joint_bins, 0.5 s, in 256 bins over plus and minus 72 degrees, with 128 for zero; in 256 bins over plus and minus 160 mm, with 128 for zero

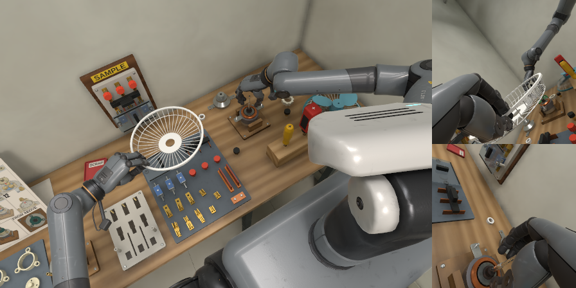R joints 38 74 -56 113 62 -41 17, 573 -225 133, -1 0 -100, 82 57 -1, 36, tips 16 20 123, 26 73 124, 6 73 125, -13 40 66. L joints -3 55 4 113 127 -58 -69, 491 209 230, 24 -64 -73, -25 68 -69, 0, tips 17 -42 123, 24 -54 124, 6 -51 124, -14 -43 57. Torso joints 721. Base. Camera 58 140 928, 47 -18 -87, -50 -86 -9

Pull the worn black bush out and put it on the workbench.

126 125 126 124 124 131 128 73 128 131 128 128 125 128 128 124 128 128 128 128 128 128 128 128 128 128 128 2 128 128 128 128 128 128 128 128 128 128 128 128 128 128 128 128
